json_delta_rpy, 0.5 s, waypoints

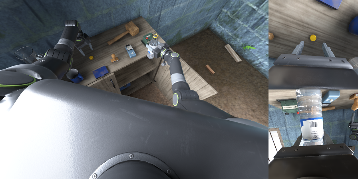R 698 35 1011, 63 75 -21, -76 65 0, 60. L 579 508 938, 0 0 -100, -87 50 0, 66. Camera 113 16 1600, 35 9 -93, 24 -97 0

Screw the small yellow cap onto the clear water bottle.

{"right": {"position": {"x": 0.3, "y": -0.3, "z": 2.2}, "rotation": {"roll": 0.1, "pitch": 0.0, "yaw": 0.0}, "grip": 0.49}, "left": {"position": {"x": -0.5, "y": -0.2, "z": -13.9}}}
